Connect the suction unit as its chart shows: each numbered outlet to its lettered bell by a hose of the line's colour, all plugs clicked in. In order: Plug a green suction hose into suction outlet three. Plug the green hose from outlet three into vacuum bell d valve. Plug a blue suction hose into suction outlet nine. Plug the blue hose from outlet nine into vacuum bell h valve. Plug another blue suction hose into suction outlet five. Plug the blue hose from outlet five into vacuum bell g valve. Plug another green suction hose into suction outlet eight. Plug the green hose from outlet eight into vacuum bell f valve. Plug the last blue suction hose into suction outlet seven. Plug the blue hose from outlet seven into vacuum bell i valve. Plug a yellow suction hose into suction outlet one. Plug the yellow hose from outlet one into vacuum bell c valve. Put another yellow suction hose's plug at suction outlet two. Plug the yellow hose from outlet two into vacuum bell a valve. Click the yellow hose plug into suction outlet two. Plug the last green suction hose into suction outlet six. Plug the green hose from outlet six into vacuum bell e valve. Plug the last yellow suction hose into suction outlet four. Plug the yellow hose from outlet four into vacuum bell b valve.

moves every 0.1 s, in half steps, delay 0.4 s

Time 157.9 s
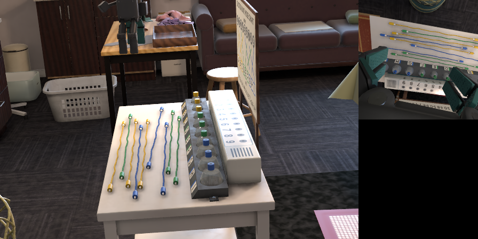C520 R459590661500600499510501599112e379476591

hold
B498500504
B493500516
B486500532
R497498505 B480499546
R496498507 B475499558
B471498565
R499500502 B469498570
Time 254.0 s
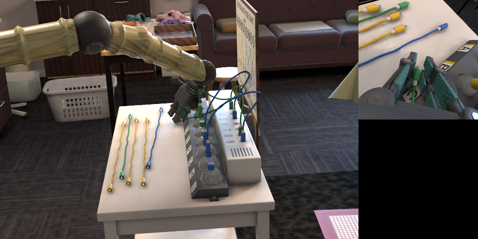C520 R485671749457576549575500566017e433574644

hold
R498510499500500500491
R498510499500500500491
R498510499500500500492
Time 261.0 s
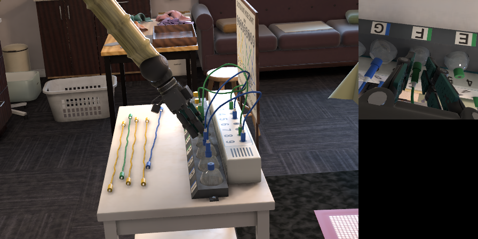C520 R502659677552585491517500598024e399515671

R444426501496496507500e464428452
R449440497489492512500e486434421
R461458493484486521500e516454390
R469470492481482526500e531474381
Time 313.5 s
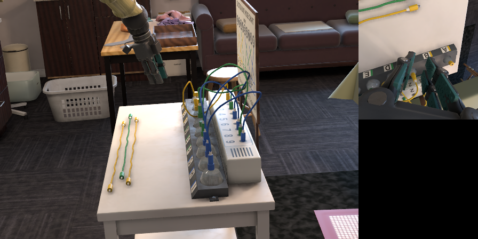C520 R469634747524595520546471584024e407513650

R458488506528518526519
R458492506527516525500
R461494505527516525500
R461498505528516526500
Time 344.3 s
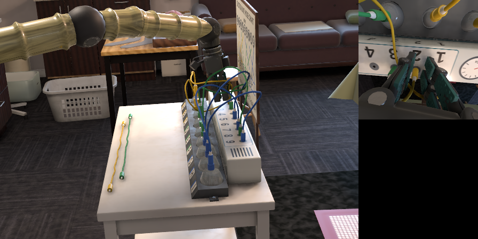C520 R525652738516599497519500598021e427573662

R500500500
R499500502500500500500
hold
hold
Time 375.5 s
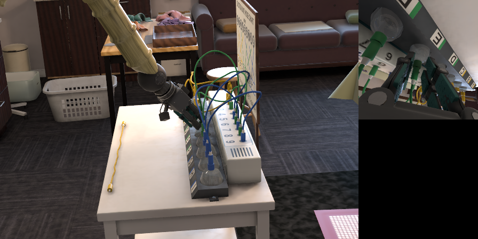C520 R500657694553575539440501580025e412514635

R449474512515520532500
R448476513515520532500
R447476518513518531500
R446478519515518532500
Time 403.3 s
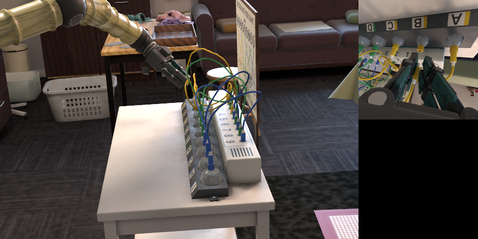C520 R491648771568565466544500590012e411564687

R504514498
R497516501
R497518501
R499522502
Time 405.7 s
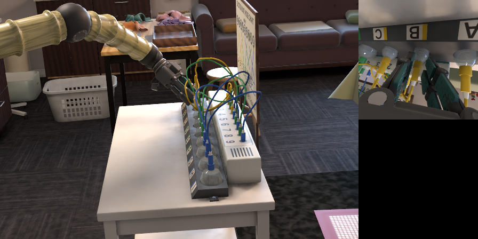C520 R499661767567566466544501590025e413574687

R433432532e479442510
R432430529e479444510
R430428526e479444506
R430428523e478444504
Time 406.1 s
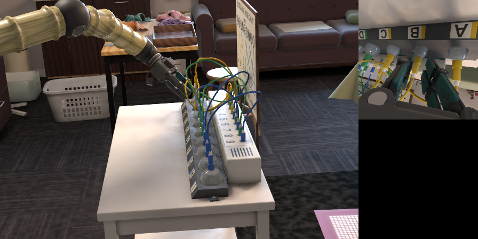C520 R493654770567566467544501590025e412568687

R431426521e475442505
R431426517e476442501
R432424512500502500535e478444497
R433424506
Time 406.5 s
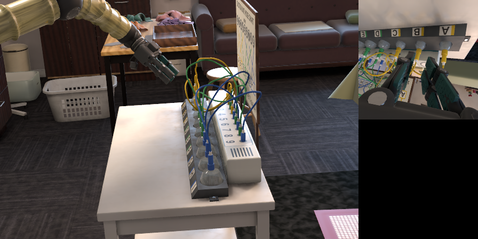C520 R478640776567566467543501590025e408555688

R440430503
R448442502
R467460499e491474492
R487482498e499492494
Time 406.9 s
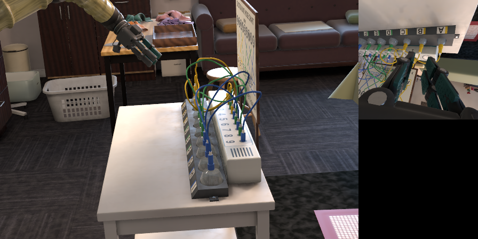C520 R463624780568566467544501590027e403543688

hold
hold
hold
hold
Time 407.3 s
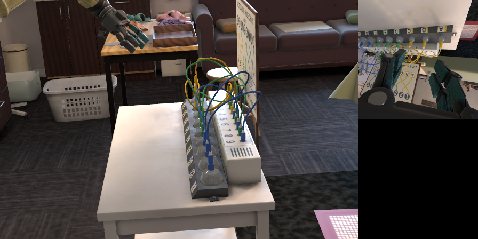C520 R452611780568566467544500590060e399533687

hold
R499502502
hold
hold
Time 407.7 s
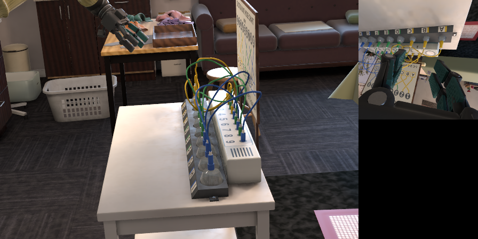C520 R452611780567566466544501590060e399533687

hold
hold
hold
hold
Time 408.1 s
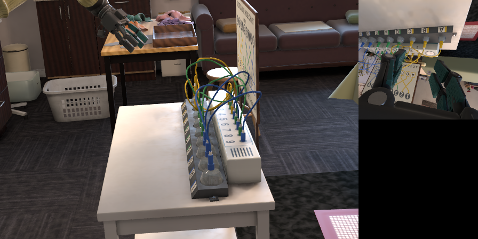C520 R452611781567566466544501590060e399533687

hold
hold
hold
hold
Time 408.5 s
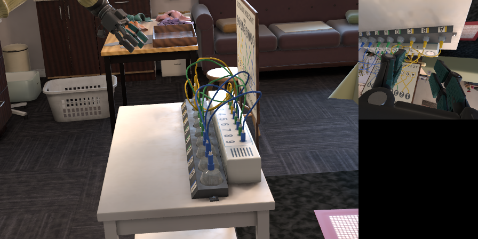C520 R452611781567566466544501590060e399533687

hold
hold
hold
hold
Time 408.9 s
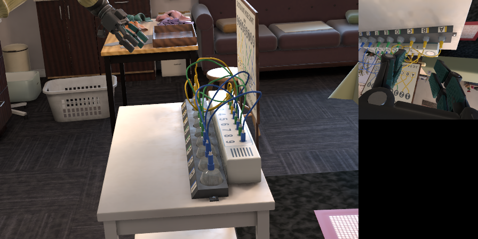C520 R452611781567566466544501590060e399533687

done
